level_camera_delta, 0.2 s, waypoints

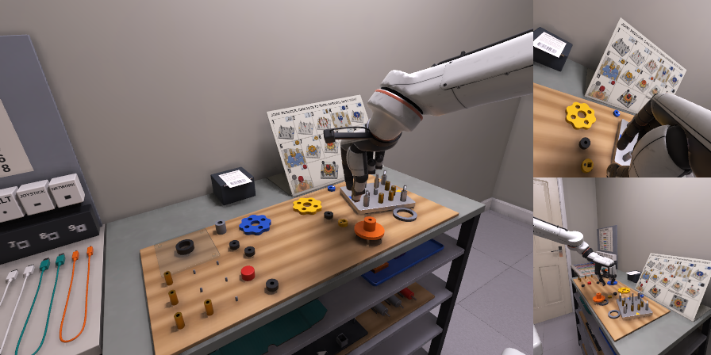R 193 336 624, 2 99 11, -2 -11 99, 12, tips 22 43 176, 22 91 178, 9 62 105, -14 57 92, -31 56 82. Base. Camera 1257, -3 42 91, 100 8 0

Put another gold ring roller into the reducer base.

R465499474499481501501t500500500i500499500m500500500r500500502l501500502 B500500500
